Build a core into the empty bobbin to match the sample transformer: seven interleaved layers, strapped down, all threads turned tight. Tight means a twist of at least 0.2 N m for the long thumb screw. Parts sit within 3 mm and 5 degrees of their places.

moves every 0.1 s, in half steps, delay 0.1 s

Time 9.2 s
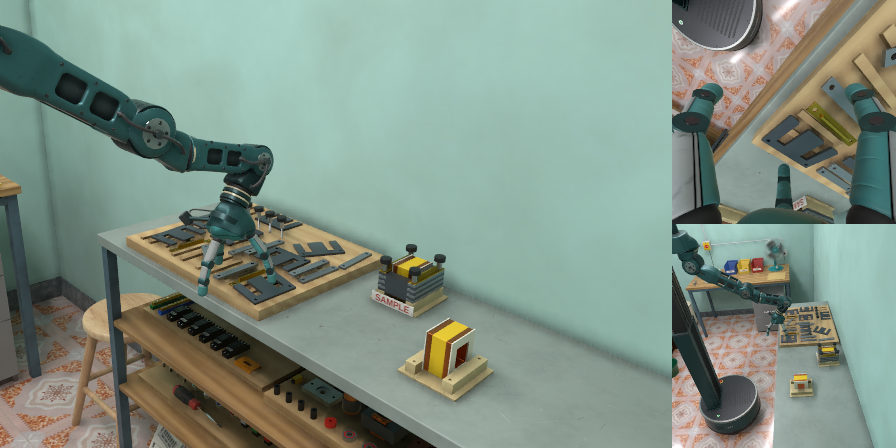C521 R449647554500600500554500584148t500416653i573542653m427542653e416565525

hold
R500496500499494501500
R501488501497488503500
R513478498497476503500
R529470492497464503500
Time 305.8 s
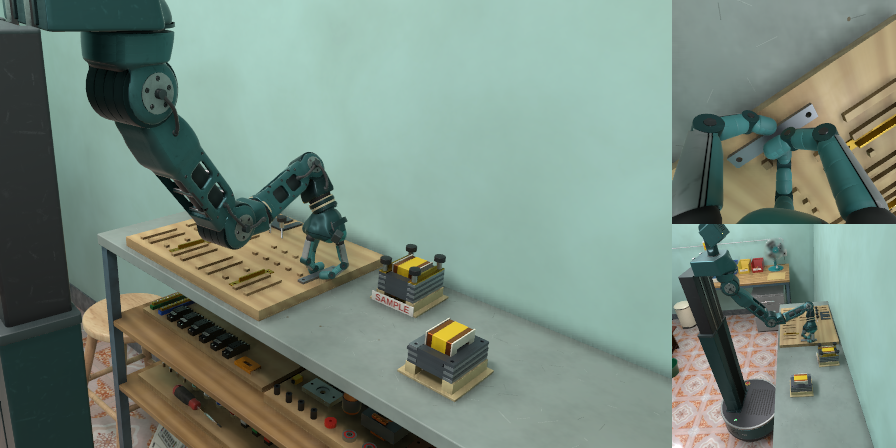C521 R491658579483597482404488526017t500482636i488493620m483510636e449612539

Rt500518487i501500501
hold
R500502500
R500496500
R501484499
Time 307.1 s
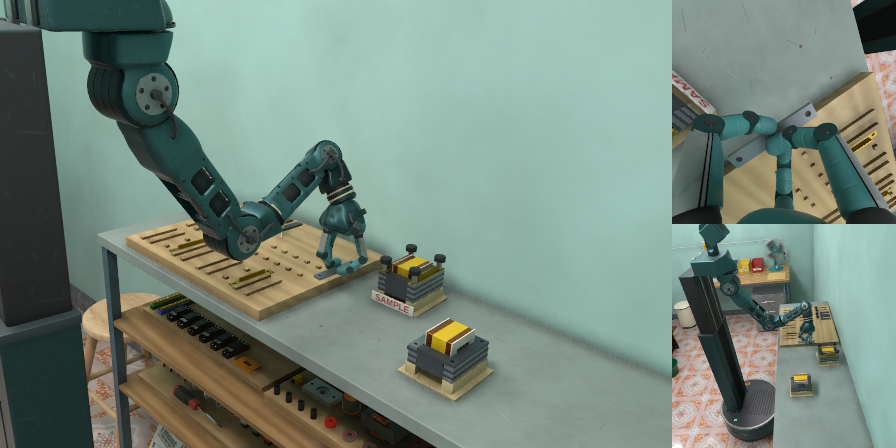C521 R502647560483597483405488529016t500482637i489494623m484509637e454615531

R577482405
R580482408
R579482407
R579482404
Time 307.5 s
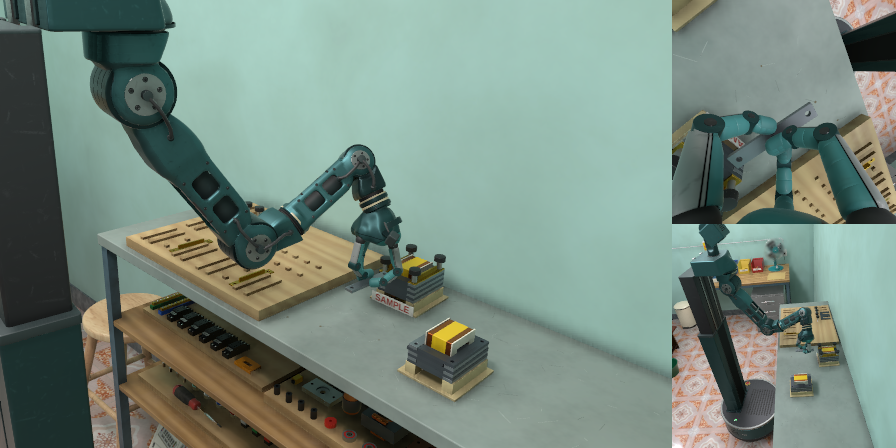C521 R519643539482597483405488530016t500482637i489494623m484509637e462614523

R576482401500498500500
R573482401500496500500
R571484400499496499500
R567486404499496499500
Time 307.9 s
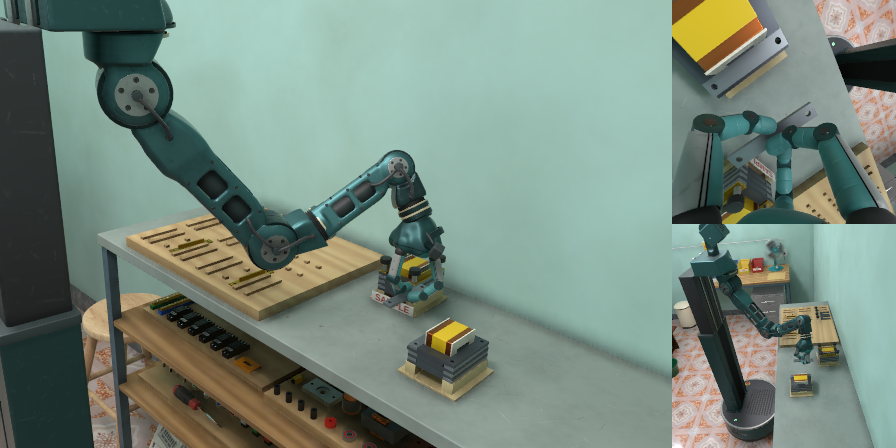C521 R535639518482597482405487529016t500482638i489494623m484509637e472610514

R562488413501494499500
R550492429
R535496451
R519496474499498499500
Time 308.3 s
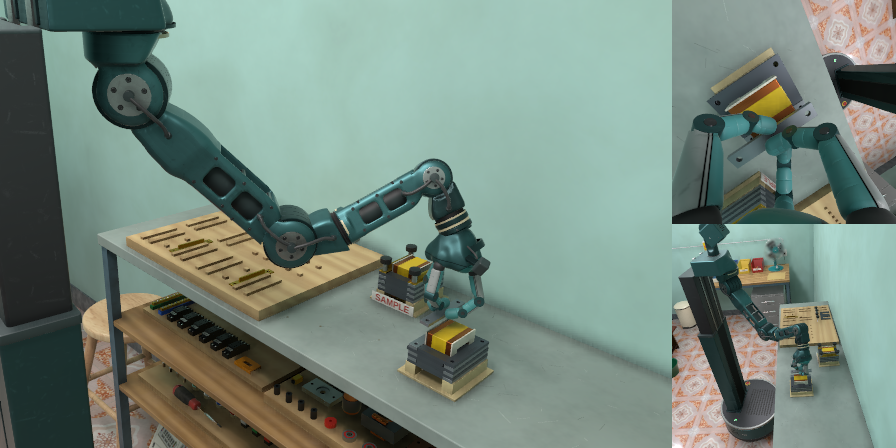C521 R548637500482597482404487526016t500481638i489494623m484509637e481604506

R505498491t500519485i499500499m522488481
hold
hold
hold
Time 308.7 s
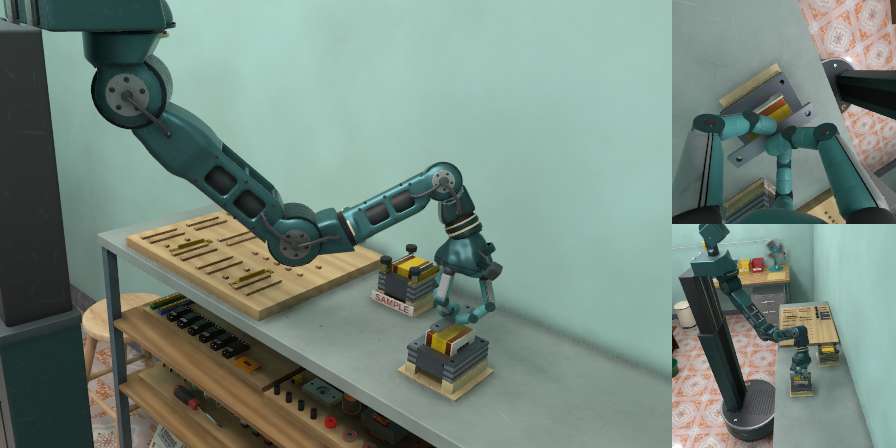C521 R551637496483597482404487525016t500482638i489494623m484509637e483602504

hold
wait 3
R500504500
R500510500499500499500
R499516501496500496500
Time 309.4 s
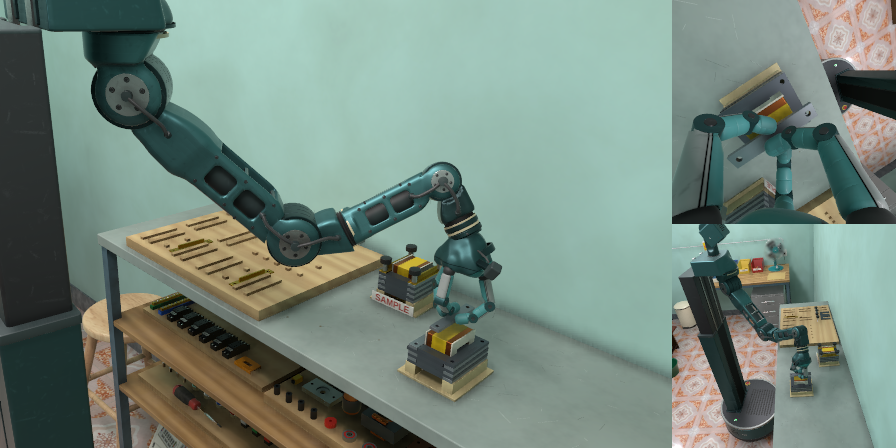C521 R551637496483597481404488525016t500482638i489494622m484509637e482603504

R499520501496502496500
R499520501496502496500
R500516500
R500512500
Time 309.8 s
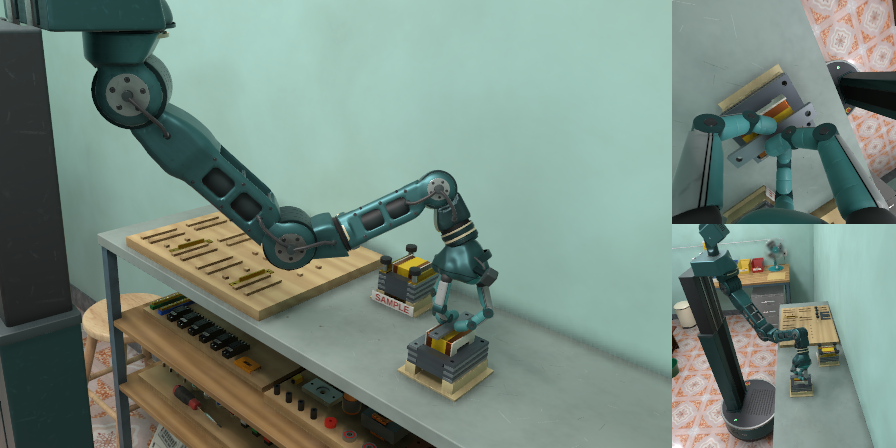C521 R551641496485597479404491526016t500482638i489494622m484509637e480605505

hold
R499502499
hold
R499500501
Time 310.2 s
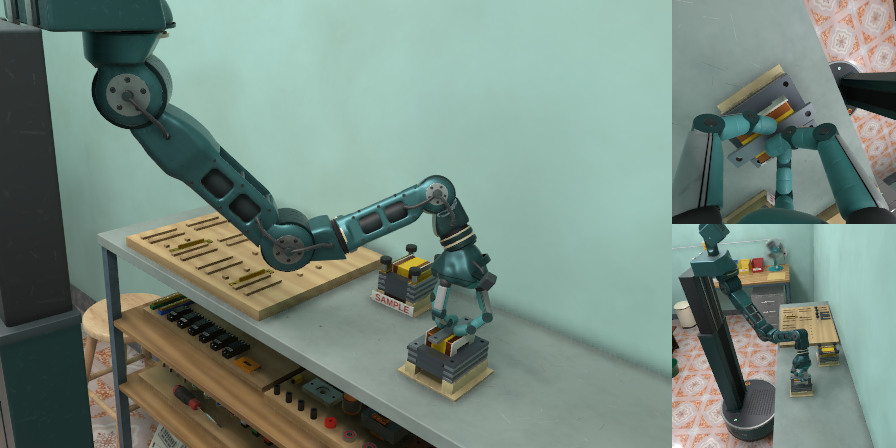C521 R551643496486597478404492526016t500482638i489494622m484509637e480605505

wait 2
R500500500t500519484m522488482
Rt500510493m512493492
Rt500500501m501500500
Rt500499500i501501500m499500500
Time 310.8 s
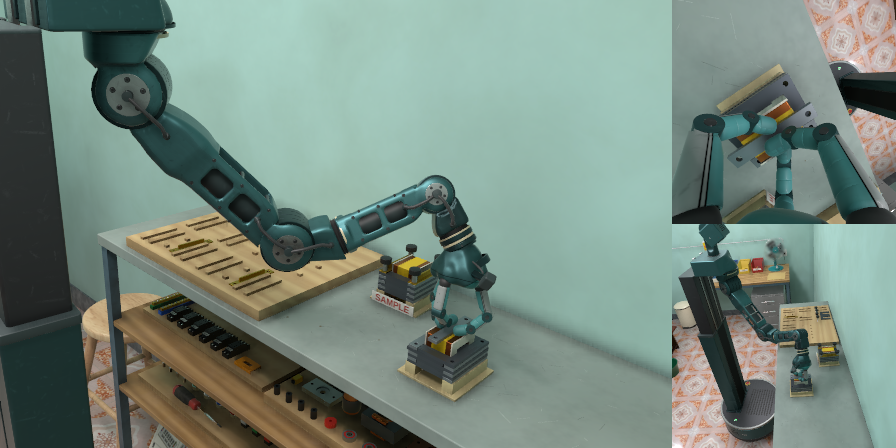C521 R551643496486597478404492526016t500482638i489494622m484509637e480605505

Rt500498500i502501500m498501500
Rt500497500i503502501m498501500
Rt500497500i503502501m497502500
Rt500494499i515509507m493504500
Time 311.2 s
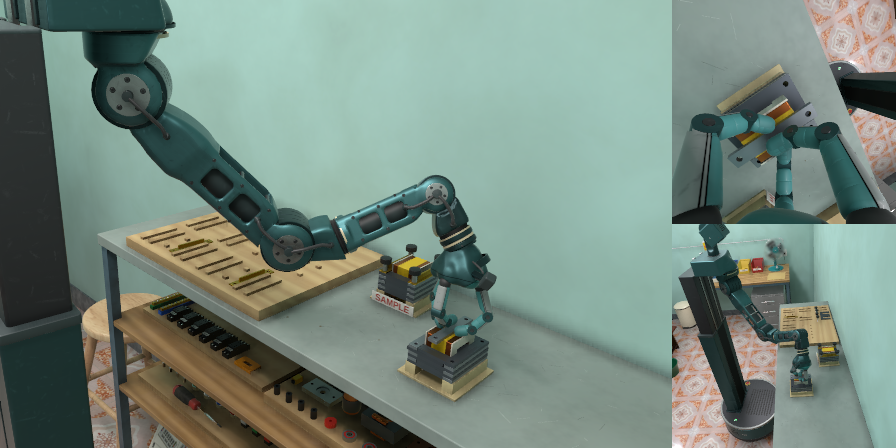C521 R551643496486597478404492526018t500479638i491495623m482510637e480605505

Rt500494499i521512510m489506500
Rt500497499i523513510m489506499
Rt500501500i518510508m491505500
Rt500502500i511507505m493504501
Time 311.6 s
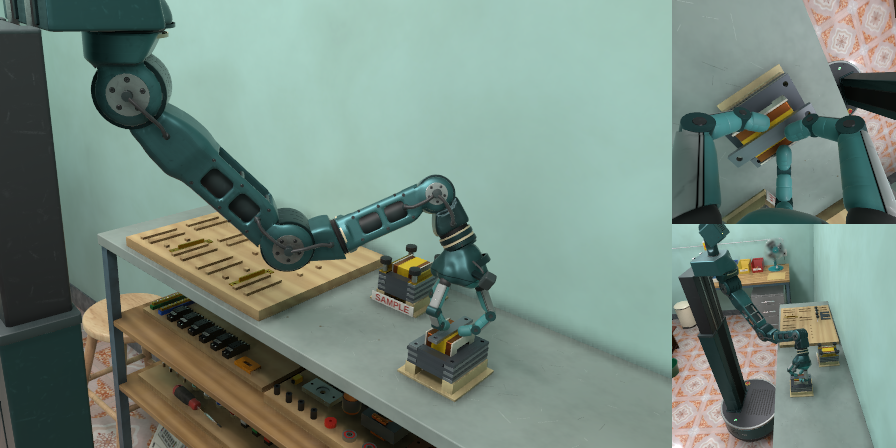C521 R551642496486597478404492526029t500474637i512507633m475515635e480605505

hold
Ri503502501
Rm497502502
Rm498501502
Rm498501503
Rm499501503
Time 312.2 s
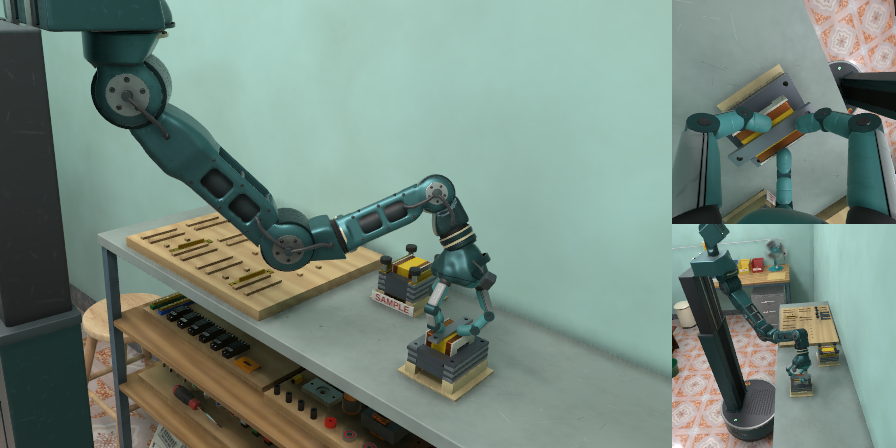C521 R551642496486597479404492526037t500475637i521512636m471517636e480605505

Rm499500503
hold
Rm500500502
R499500499m500500502
R501492499499502499500
R503480497500504497500
R510468495504514493500m501499500
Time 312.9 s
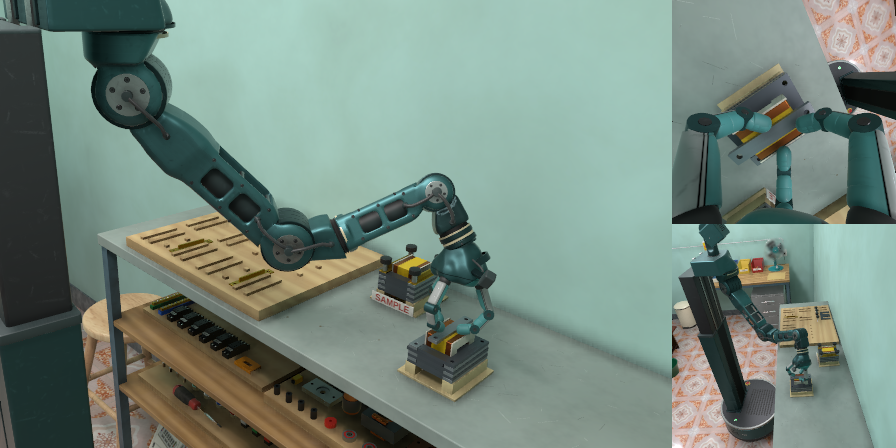C521 R551641496486597479404492527037t500475637i521512636m472516638e480605505

R518464489509530487500m503498499
R528468485515544481500m504497498
R535476483520554478500m505497498
R533484485519550482500m505497499
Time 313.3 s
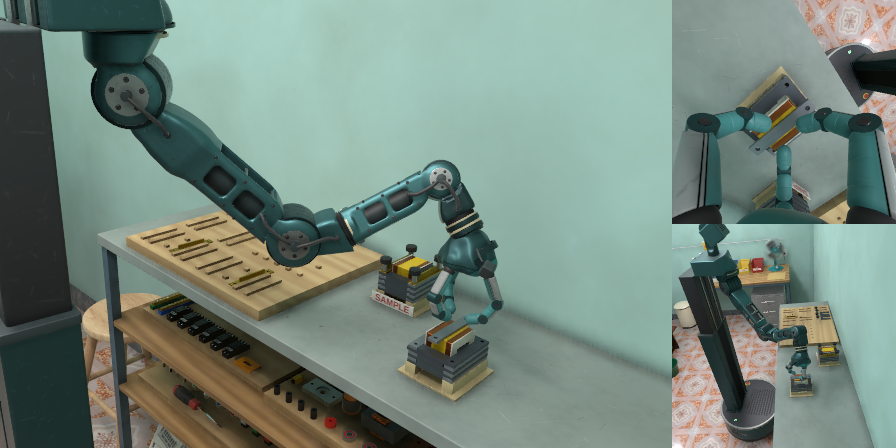C521 R554635495491599487411498545035t500475637i521512636m474515637e483602503

R524488489514538488500m503498500
R513492495507522493500
hold
R500500500501502499500
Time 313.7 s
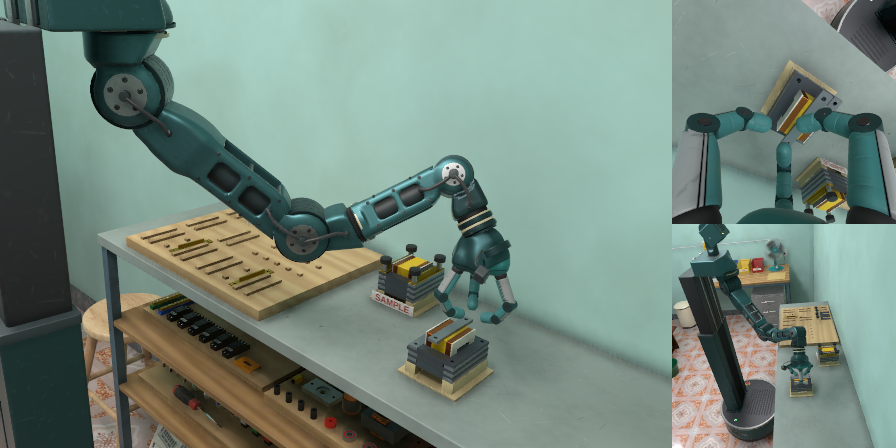C521 R560632493499600500427500568032t500476637i521512636m479512636e486599501

R500500500
hold
hold
hold
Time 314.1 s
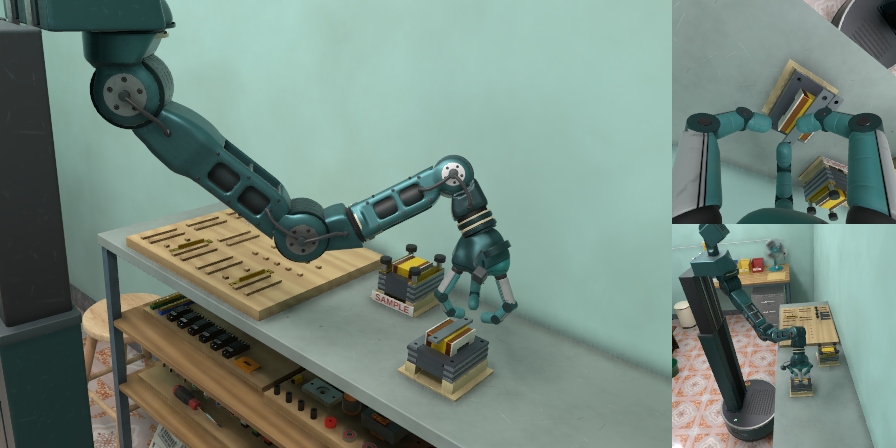C521 R560632493500600500428500569032t500476637i521512636m479512636e486599501

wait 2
Rt500497499i503502500m498501500
Rt500492500i508504501m493504501
Rt500489505i512507508m488507508
Rt500484515i513507514m485509515
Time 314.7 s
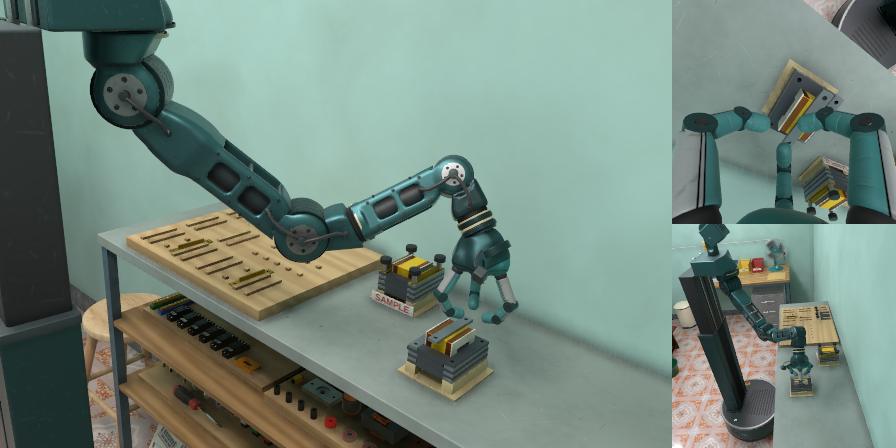C521 R560632493500600500428500569037t500472636i523513637m477513637e486599501

Rt500483515i512507512m487507513
Rt500482509i516509508m485509508
Rt500485503i517510504m485509503
Rt500484500i518510502m483510501
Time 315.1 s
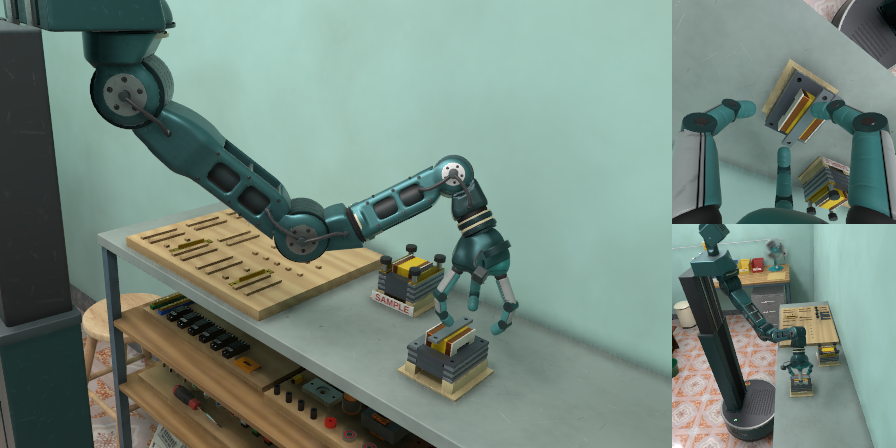C521 R560632493500600500428500569077t500452652i540523651m459523652e486599501

Rt500481500i517510501m483510500
Rt500482500i516509500m484509500
Rt500481499i516509499m484509499
Rt500489500i511507499m488507499
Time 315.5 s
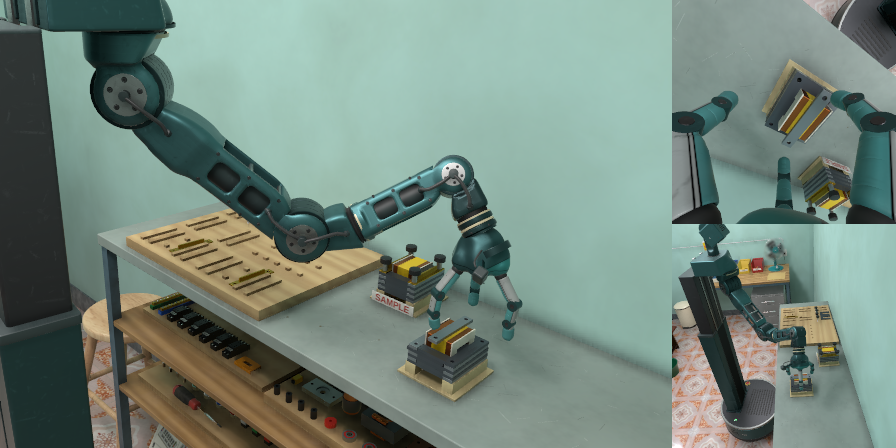C521 R560632493500600500428500569125t500430653i562536653m439535653e486599501

Rt500493500
Rt500495500
Rt500497499
hold
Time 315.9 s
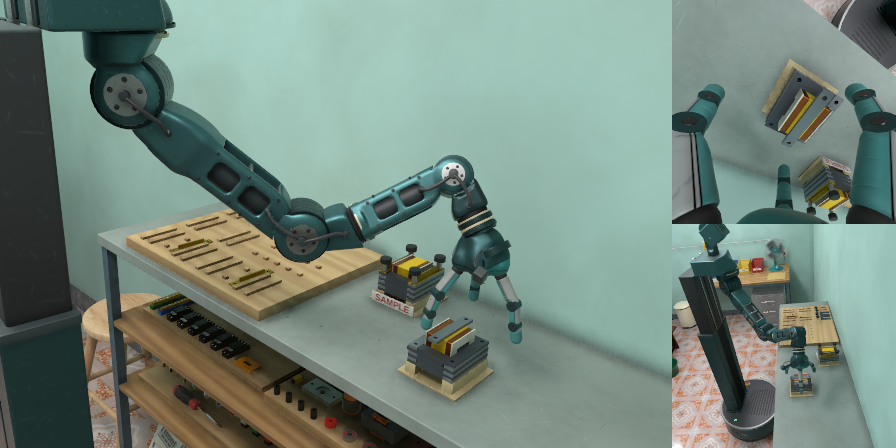C521 R560632493500600500428500569148t500417653i573542652m427542652e486599501

Rt500501500
hold
R500504500
R499510499
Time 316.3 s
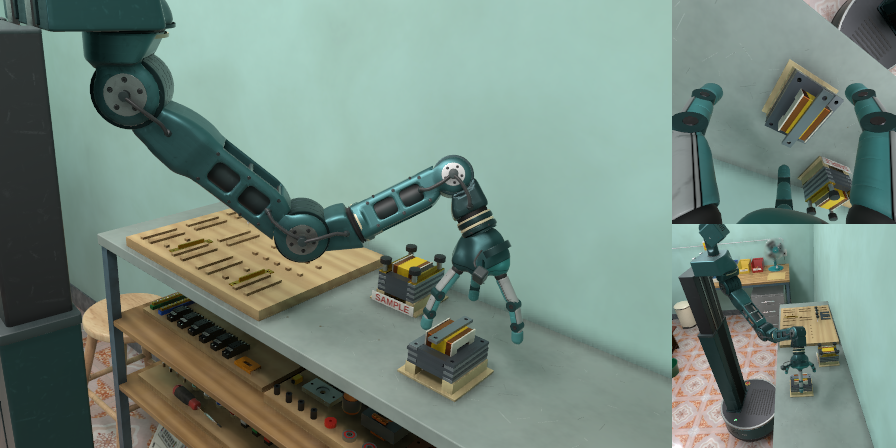C521 R560632493500600500428500569148t500416652i573542652m426542652e486599501

R499518499
R499526499
R499530501499500499500
R499528501
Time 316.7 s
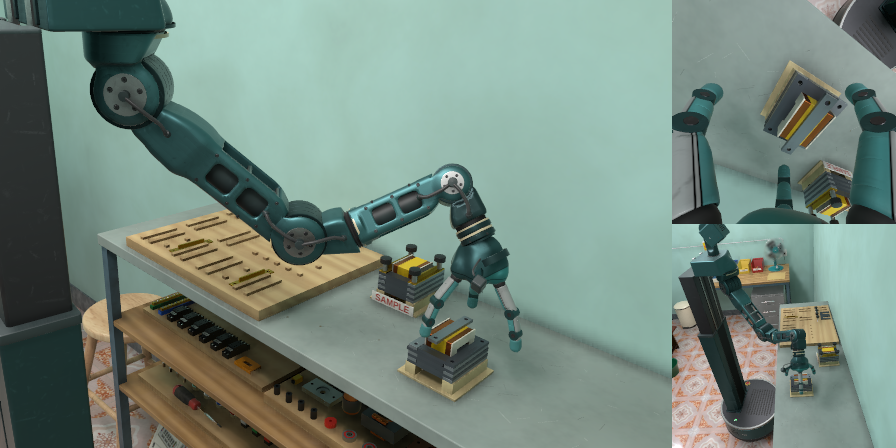C521 R560637492500600500428500569148t500416652i573542652m426542652e485600501

R500522500
R500514500
R500508500
hold
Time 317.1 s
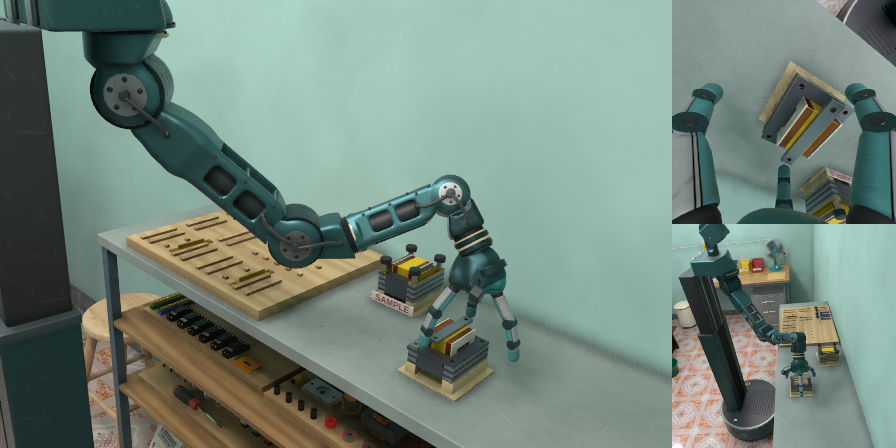C521 R560641492500600500428501569148t500416652i573542652m426542652e484602501

hold
R500498500500502500500
hold
hold
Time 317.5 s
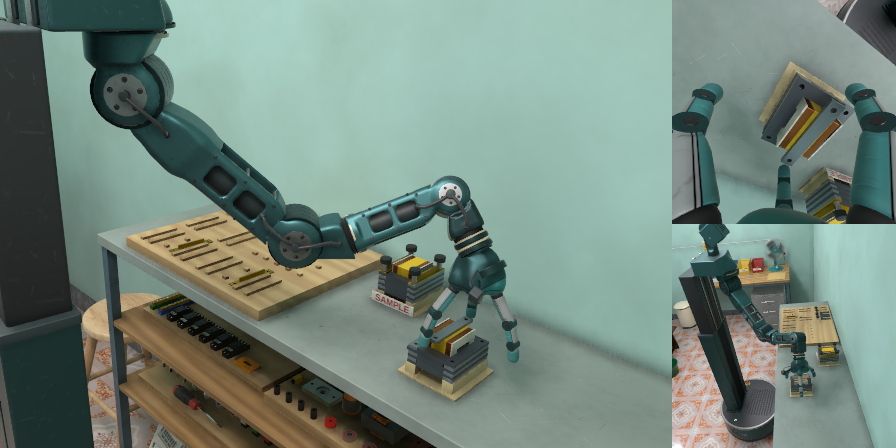C521 R560641492500600500428501570148t500416652i573542652m426542652e484602501

Ri496498500m504498500
hold
Ri496498500m504498500
Ri495497500m505497500
Ri495497500m506497500
Ri494497500m506497500
Rm504498500
Ri496498500m505497500
Ri494497500m508496501
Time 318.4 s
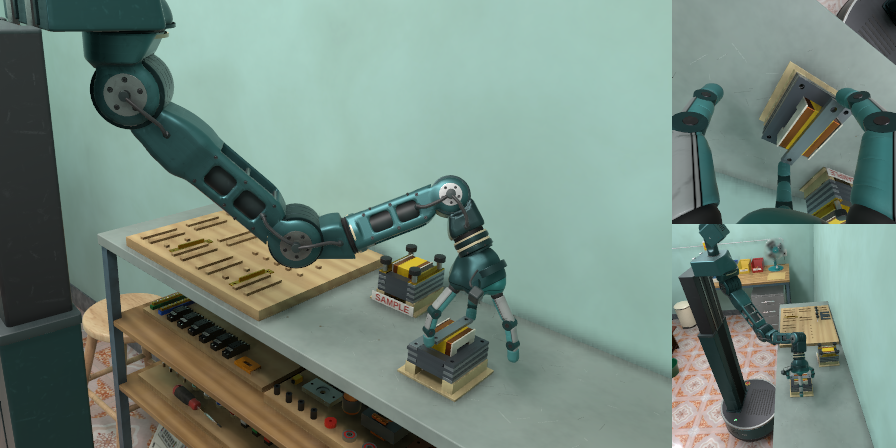C521 R560641492500600500428501570137t500416653i564537652m436537652e484602501

Ri492495500m509495501
Ri490494501m511494502
Ri488493502m512493502
Ri487492503m513493502
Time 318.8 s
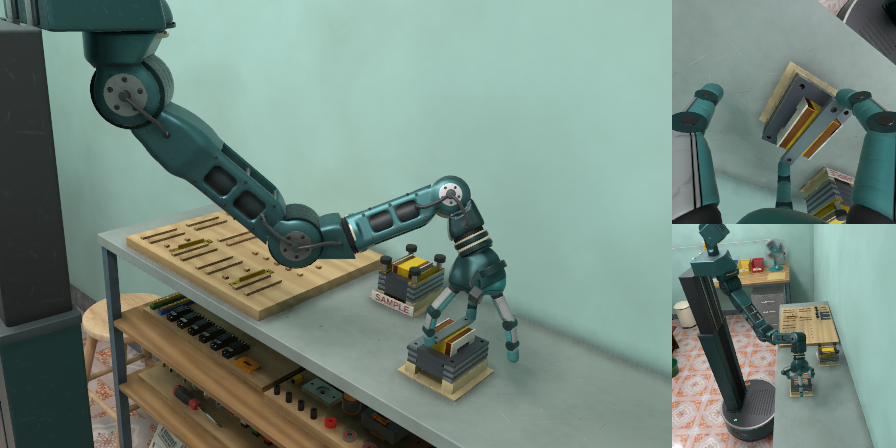C521 R560641492501600500428501570136t500416652i563536651m437536652e484602501

R500496500
R503492497
R511488491
R518486484
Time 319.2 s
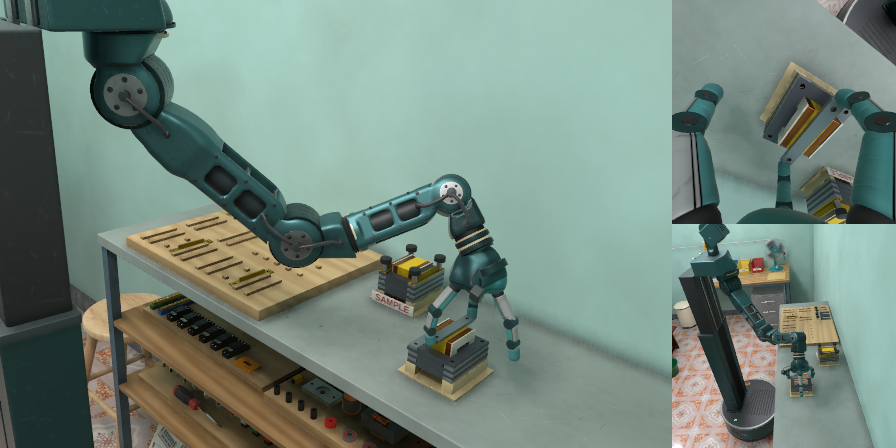C521 R560640492501600500428501570136t500416652i563536652m437536652e484601501

R526486475500498500500
R529490472501498501500
R525494476
R516496485
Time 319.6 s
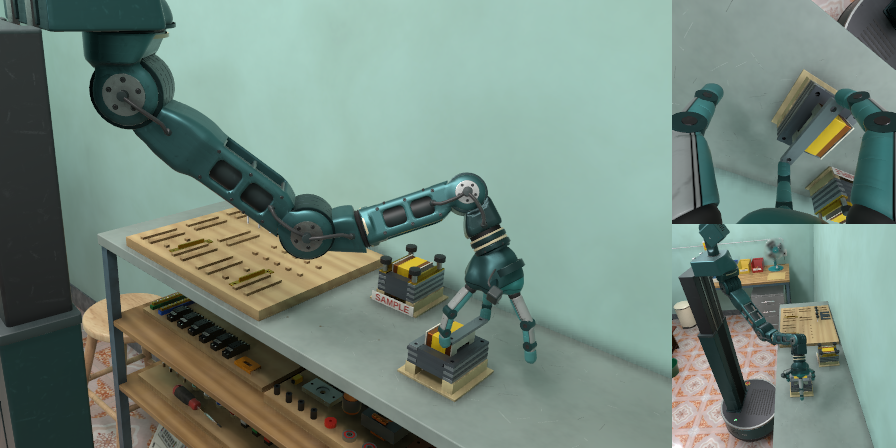C521 R566638487500600500428500569136t500416652i563536652m437536652e488596499

hold
R501498499
hold
hold
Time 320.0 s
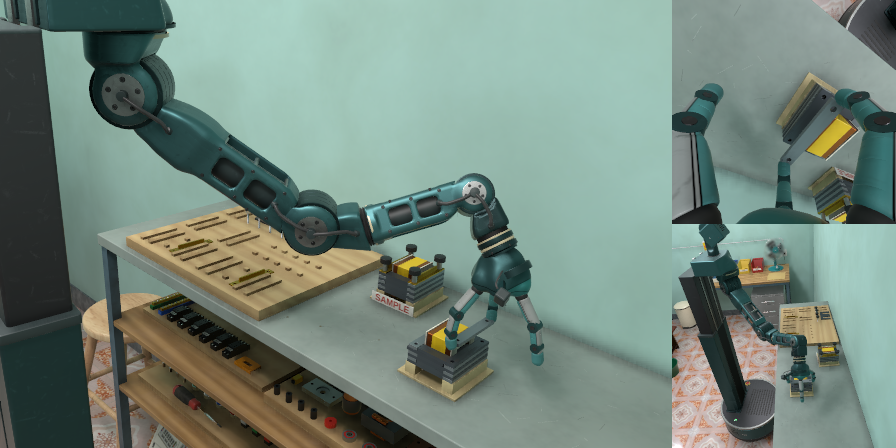C521 R567637486500600500428500569136t500416652i563536652m437536652e490594497

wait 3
R499502501
R499506501500498500500
R499512501
R500518500
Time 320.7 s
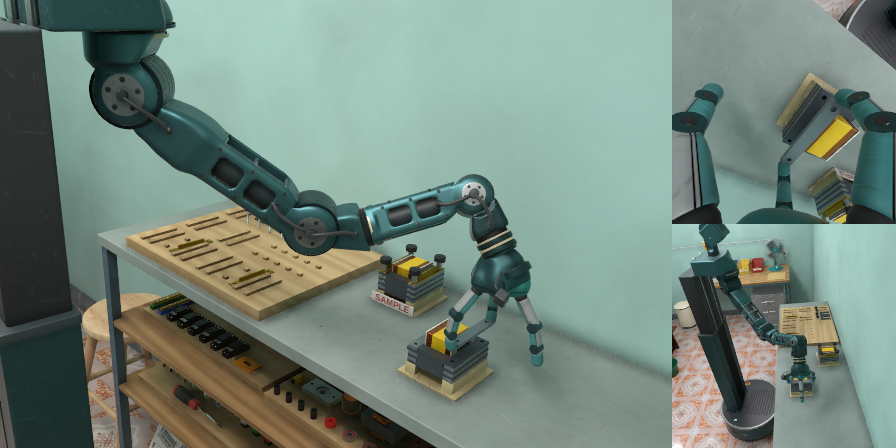C521 R567638486500600500427500569136t500416652i563536652m437536652e490594497

R499524501
R499526501
R499524501
R499518501
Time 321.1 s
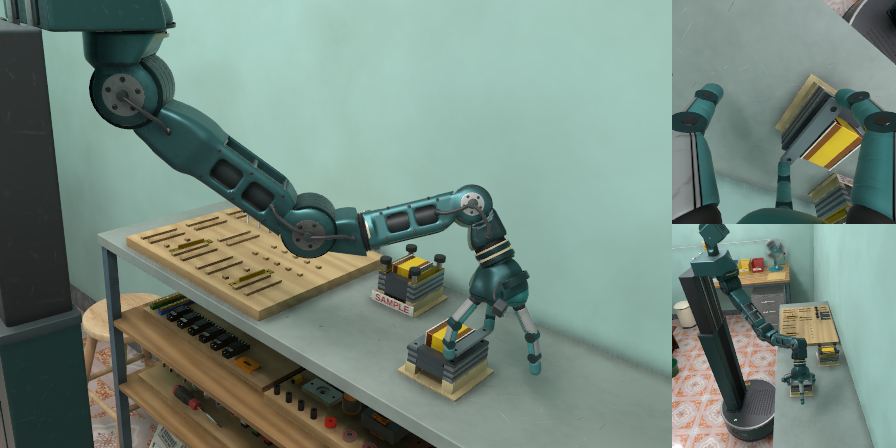C521 R567643486500600500427500568136t500416652i563536652m437536652e489595498

R497512503
R497508503
R499504501
R500502500
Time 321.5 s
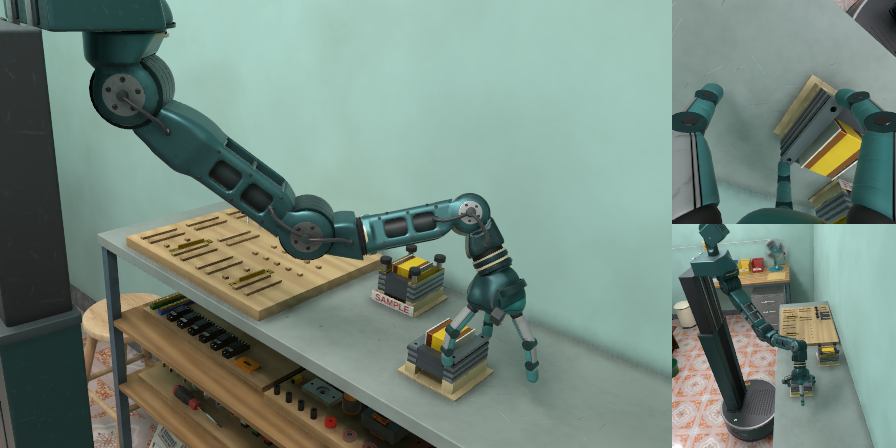C521 R567646486500600500427500568136t500416652i563536652m437536652e488596498

hold
hold
hold
Ri501501502m499501502
Ri498499503m502499503
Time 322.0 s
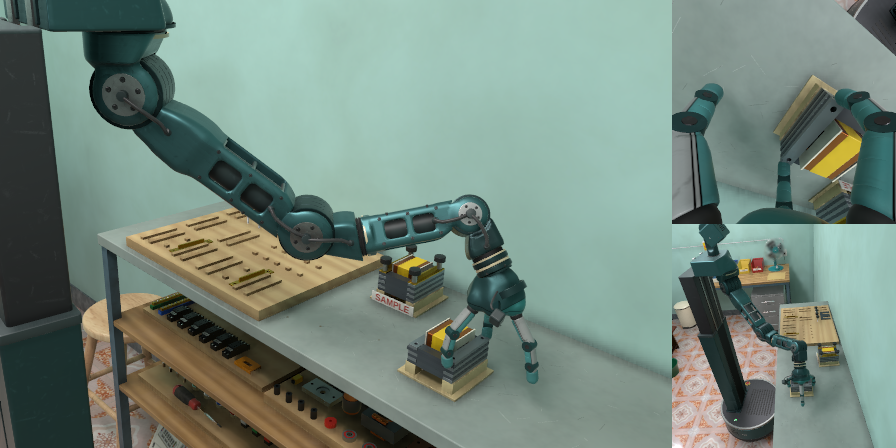C521 R567647486500600500427500568136t500416652i563536652m437536652e488596498

Ri496498504m504497504
Ri497498503m503498503
Ri500500502m500500502
Ri506503499m495503500
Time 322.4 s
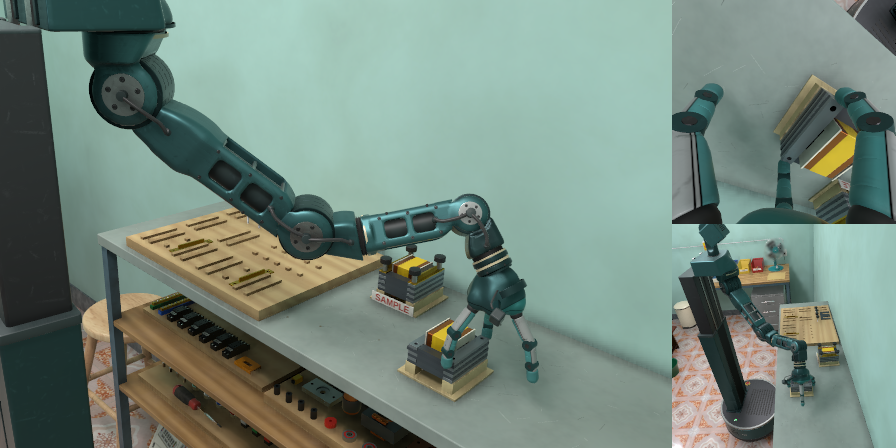C521 R567646486500600500427500568137t500416652i564537655m436537655e488596498

hold
Ri508504497m492504497
hold
hold
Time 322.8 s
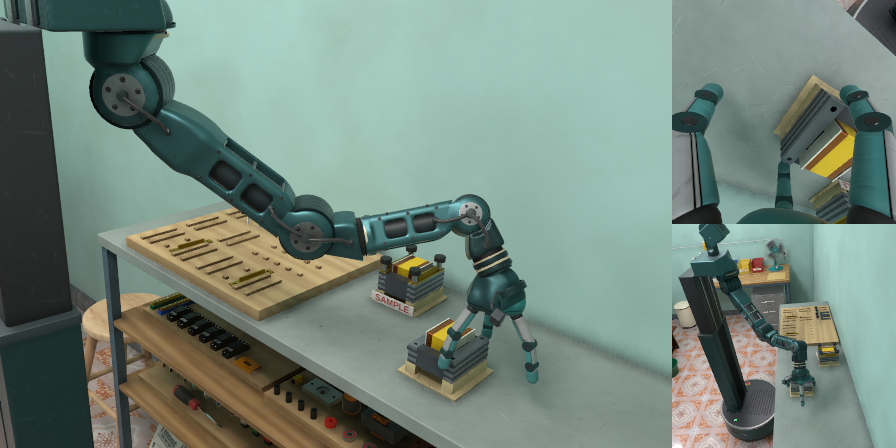C521 R567647486500600500427500568146t500416652i570540654m431540655e488596498

R500496500
R500488500
R500474500
R500462500
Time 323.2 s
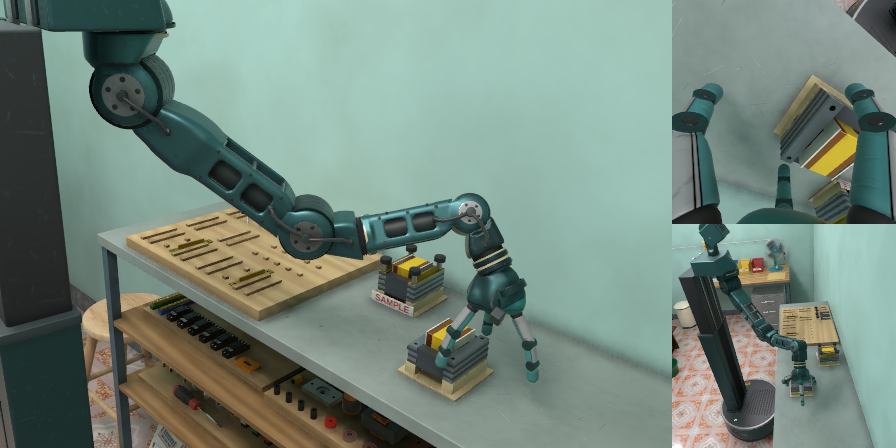C521 R567645486500600500427500568148t500416652i573542653m427542653e488596498

R500462500
R500470500
R499484501
R500494500
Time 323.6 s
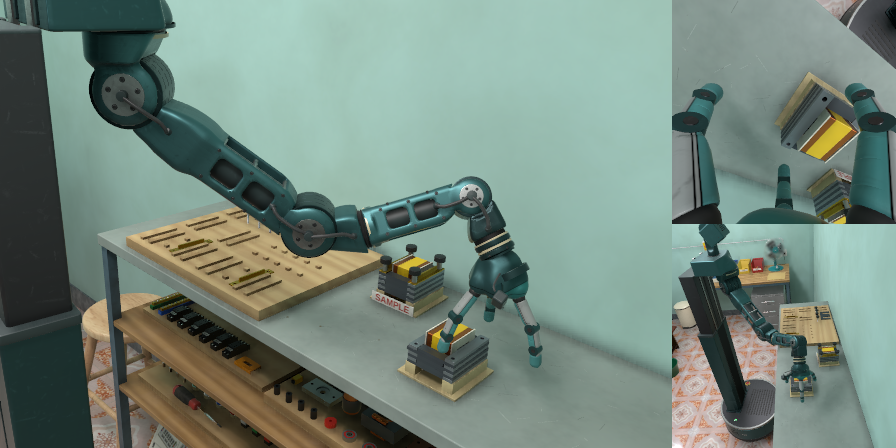C521 R567638486500600500427500568148t500416652i573542653m427542652e489595498

hold
hold
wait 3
R492500503500494500500t500506500i495497500m505497500
R483498506500488500500t500512500i490494500m510494500
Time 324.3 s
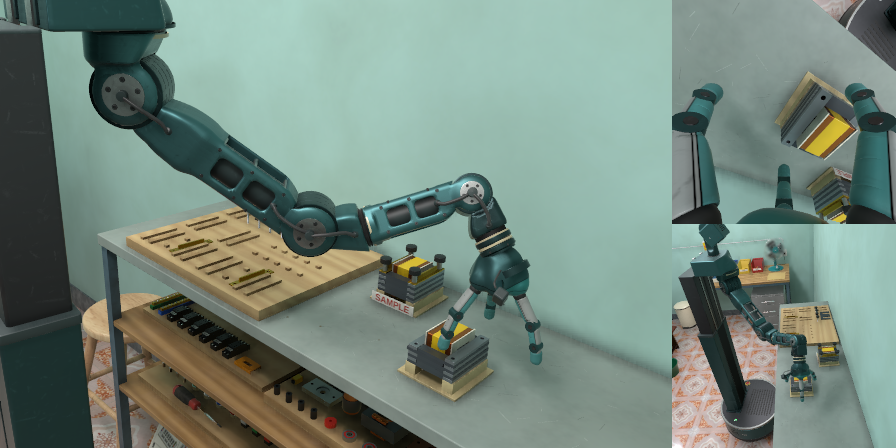C521 R567638486500600500427500568148t500416652i573542653m427542652e490595498

R469498510500478500500t500505501i495497502m505497502
R458496513500468500500t500513503i483490504m517490504
R448496515500462500500t500500499i499499499m502499499
R445494518500460500500t500499499i501501498m499500498
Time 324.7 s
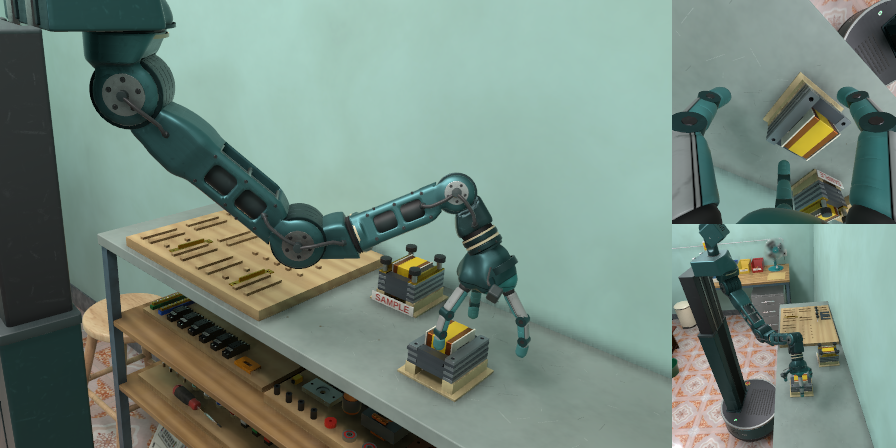C521 R561637488500600500417500556131t500426654i564537655m436537655e484602498

R447500516500462500500t500497498i505503497m495503497
R454508514500466500500t500507501i491495501m509495501
R465520511500474503500t500521502i473485501m527484501
R478532506500484503500t500503500i498499500m502499500
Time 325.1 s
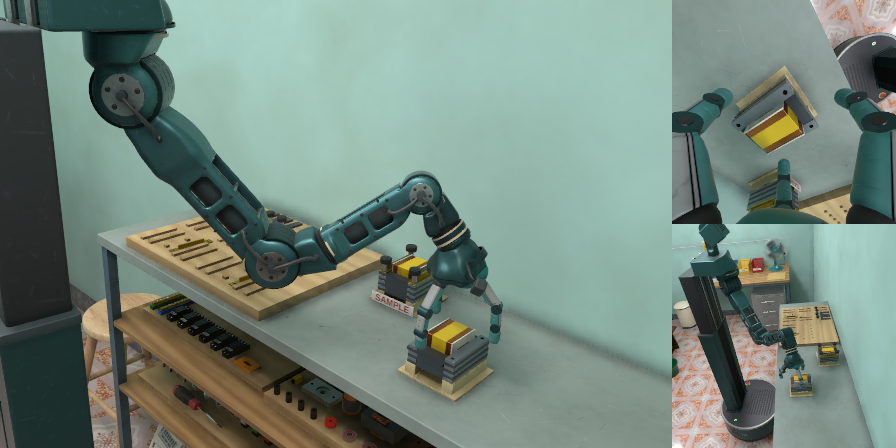C521 R550637492501600500405501531125t500428653i561535653m439535653e474611497

R492542503501492501500t500493498i510506498m490506498
R497544500t500488498
R500538500i508505498
R499530501
